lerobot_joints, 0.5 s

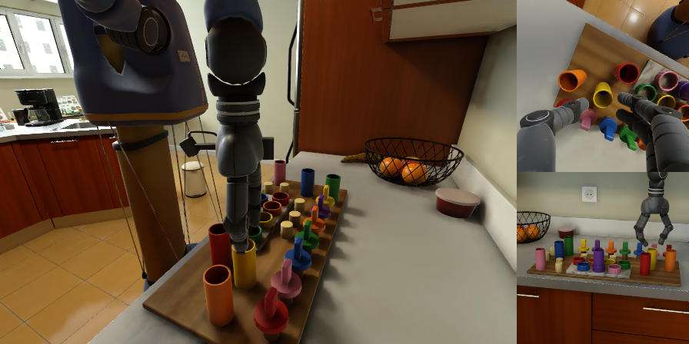R joints -17 111 -10 105 -58 12 15, 536 -744 133, 0 0 -100, -9 100 0, 47, tips 0 -35 177, 15 34 178, -15 34 178. Torso joints 844. Base. Camera 617 -1074 365, -15 92 -37, 99 15 -2
{"j1.pos": -16.9, "j2.pos": 110.7, "j3.pos": -10.4, "j4.pos": 105.3, "j5.pos": -58.1, "j6.pos": 11.8, "j7.pos": 14.8, "grip.pos": 31, "thumb_x.pos": 0.0, "thumb_y.pos": -35.3, "thumb_z.pos": 176.6, "index_x.pos": 15.2, "index_y.pos": 34.0, "index_z.pos": 178.3, "middle_x.pos": -15.2, "middle_y.pos": 34.0, "middle_z.pos": 178.1, "t1.pos": 843.9, "forward.pos": 0.0, "left.pos": 0.0, "turn_left.pos": 0.0}

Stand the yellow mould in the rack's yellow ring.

{"j1.pos": -18.0, "j2.pos": 110.3, "j3.pos": -9.9, "j4.pos": 105.0, "j5.pos": -57.6, "j6.pos": 10.8, "j7.pos": 14.8, "grip.pos": 31, "thumb_x.pos": 0.0, "thumb_y.pos": -35.1, "thumb_z.pos": 176.6, "index_x.pos": 15.2, "index_y.pos": 34.1, "index_z.pos": 178.2, "middle_x.pos": -15.2, "middle_y.pos": 34.1, "middle_z.pos": 178.0, "t1.pos": 843.9, "forward.pos": 0.0, "left.pos": 0.0, "turn_left.pos": 0.0}
